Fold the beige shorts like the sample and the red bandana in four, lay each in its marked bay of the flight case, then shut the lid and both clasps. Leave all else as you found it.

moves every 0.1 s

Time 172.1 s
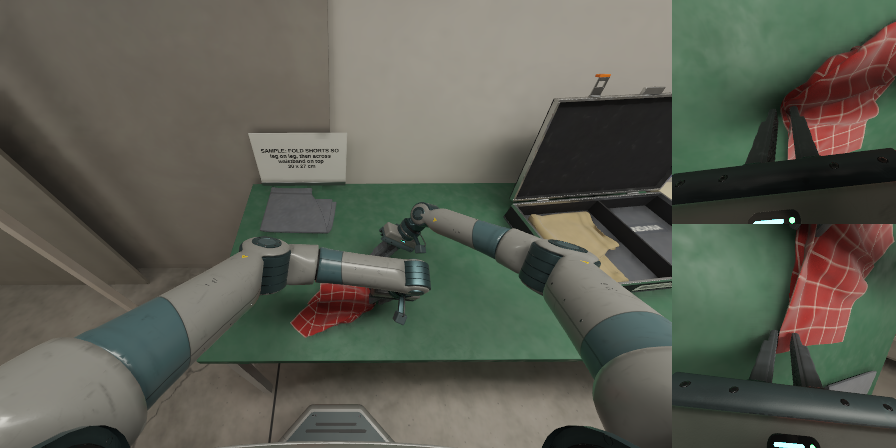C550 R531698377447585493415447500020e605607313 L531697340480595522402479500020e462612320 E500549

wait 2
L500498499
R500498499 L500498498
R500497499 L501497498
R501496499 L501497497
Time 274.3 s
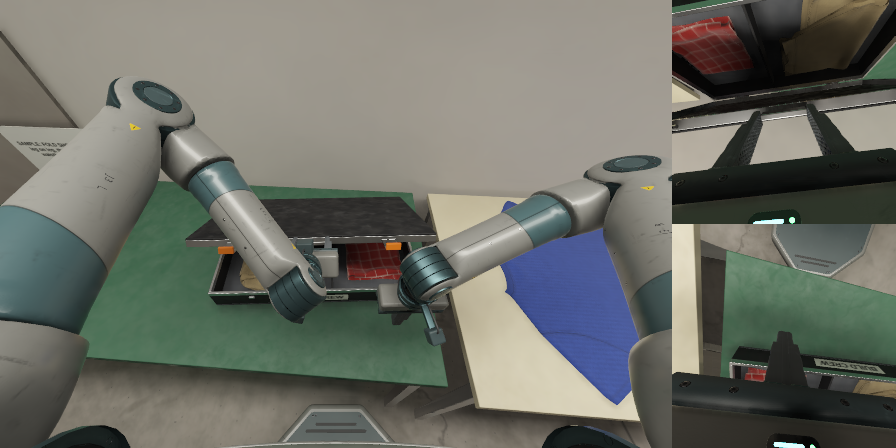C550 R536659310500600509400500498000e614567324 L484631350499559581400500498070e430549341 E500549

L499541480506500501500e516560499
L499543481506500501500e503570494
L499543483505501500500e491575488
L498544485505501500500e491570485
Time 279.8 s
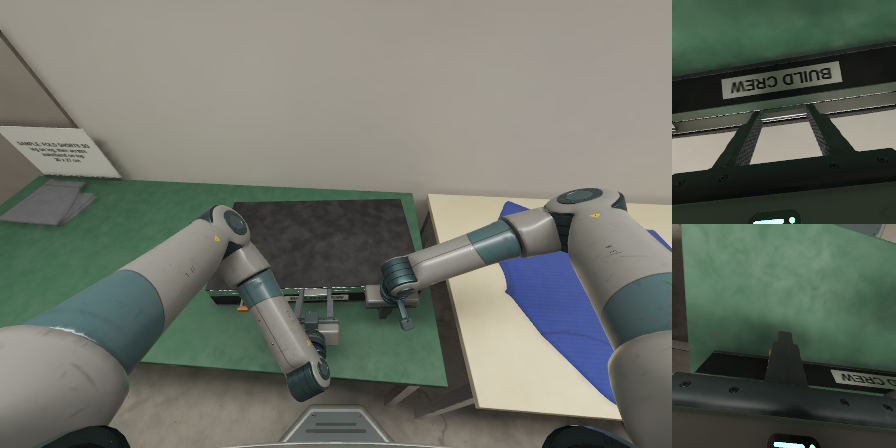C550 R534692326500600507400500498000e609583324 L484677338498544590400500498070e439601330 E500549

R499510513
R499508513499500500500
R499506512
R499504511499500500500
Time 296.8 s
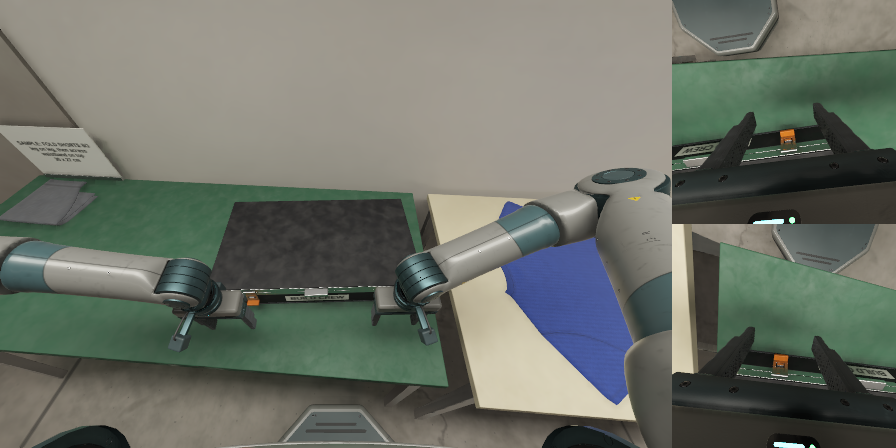C550 R537667312500600509400500498090e615573323 L434667310500600509400500499090e354573296 E500549

B479500500
L501498497500500500500 B464500500
B451500500
B442500500
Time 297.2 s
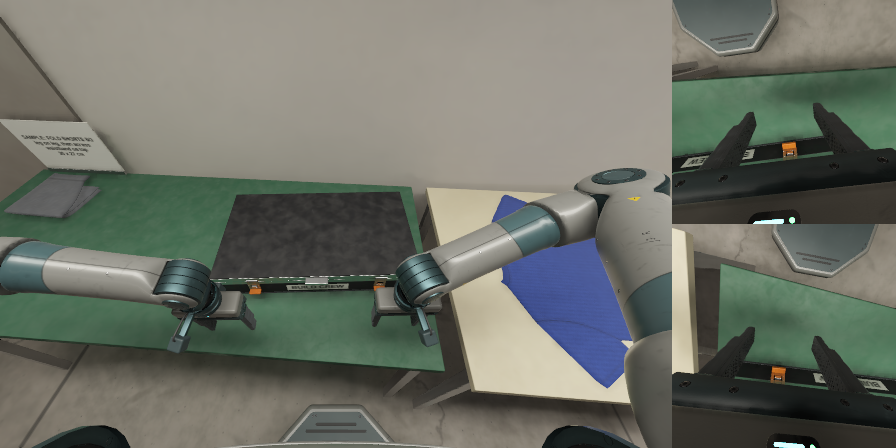C550 R537667311500600508400500498090e615572318 L434667308500600508400500499090e354573290 E500549

B439500500
B441500500
B447499500
B457499500
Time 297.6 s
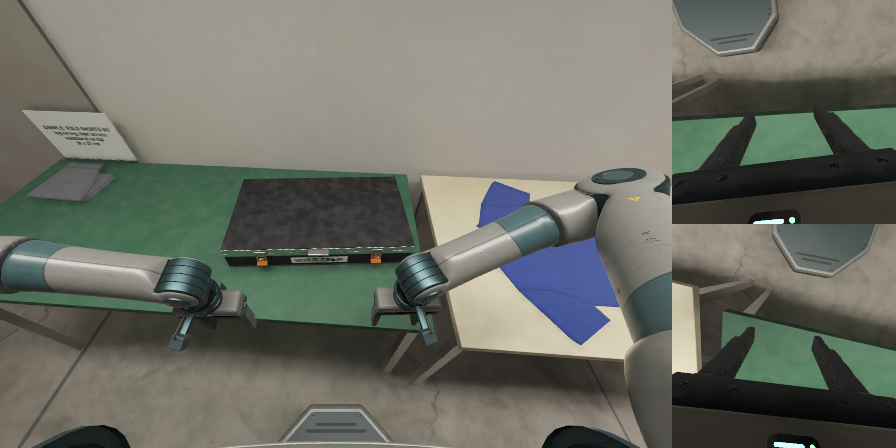C549 R537667313500600509400500498090e615573325 L434667311500600509400500499090e354573298 E500549

B471500500
B486500500
hold
hold
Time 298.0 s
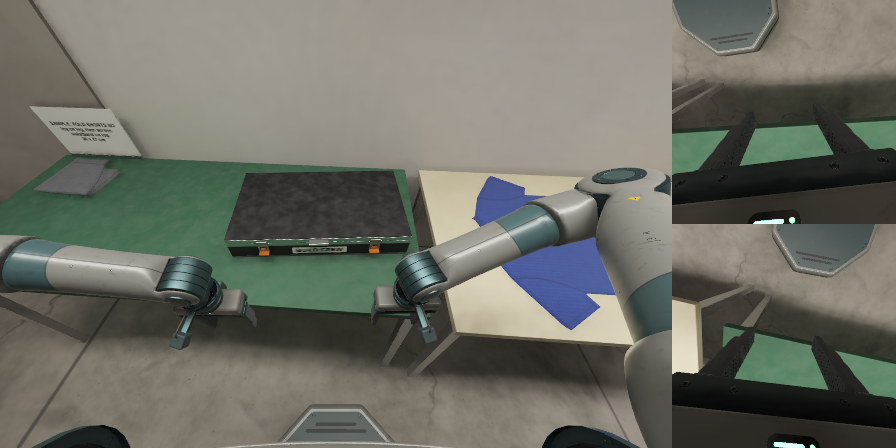C549 R537667314500600509400500498090e615573325 L434667311500600509400500499090e355573298 E500549

hold
hold
hold
hold
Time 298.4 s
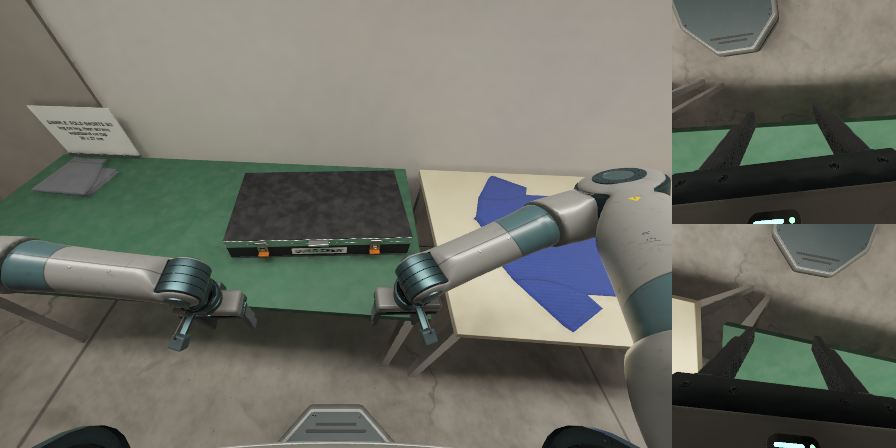C550 R537667312500600509400500498090e615573323 L434667310500600509400500499090e354573296 E500549

hold
hold
hold
hold
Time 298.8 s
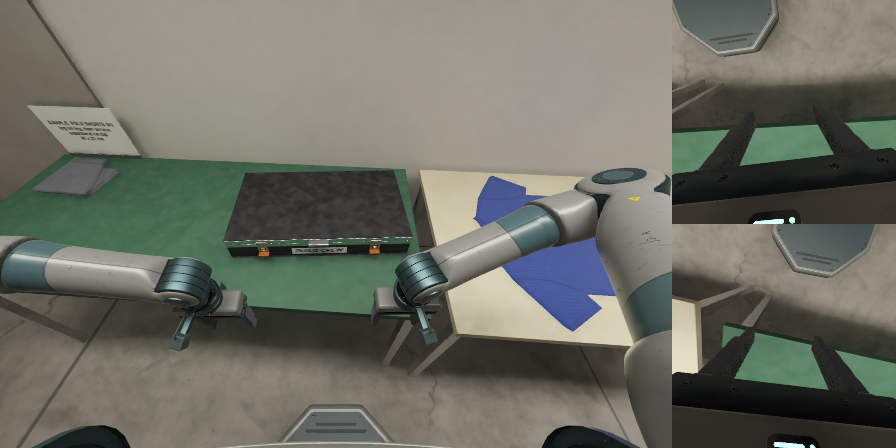C550 R537667312500600509400500498090e615573324 L434667310500600509400500499090e354573296 E500549

hold
hold
hold
hold
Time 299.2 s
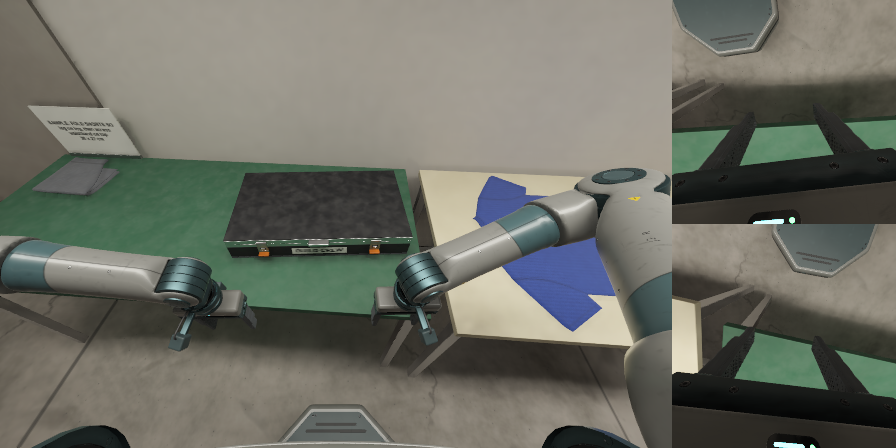C550 R537667312500600509400500498090e615573324 L434667310500600509400500499090e354573296 E500549

hold
hold
hold
hold
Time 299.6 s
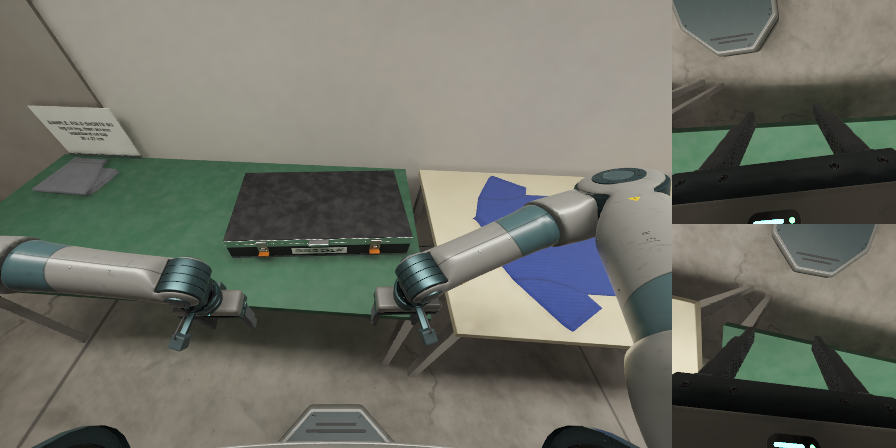C550 R537667312500600509400500498090e615573324 L434667310500600509400500499090e354573296 E500549

hold
hold
hold
hold
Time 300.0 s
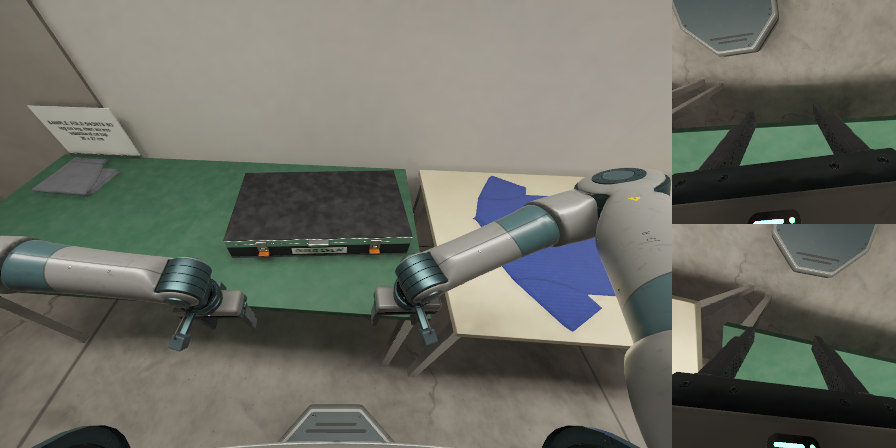C550 R537667312500600509400500498090e615573324 L434667310500600509400500499090e354573296 E500549

done
